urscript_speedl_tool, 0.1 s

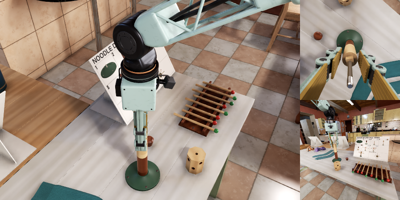R -24 655 556, 0 100 0, -5 0 -100, 44. Camera 856, 0 67 74, 100 0 0

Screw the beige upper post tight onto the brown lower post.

speedl(in_tool([0.000, 0.000, 0.000, 0.00, 0.01, -1.58]), a=5)
rq_move(191)
